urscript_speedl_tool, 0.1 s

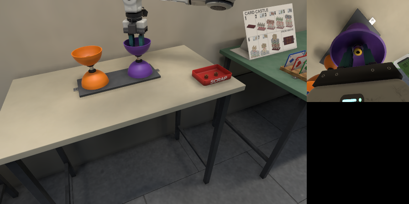R -88 322 828, 0 100 0, 97 0 -26, 33. Base. Camera 461, -3 61 79, 100 5 0

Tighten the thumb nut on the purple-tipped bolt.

speedl(in_tool([0.000, 0.000, 0.000, -0.02, -0.01, -2.08]), a=5)
rq_move(167)
set_base([0.000, 0.000, 0.00])
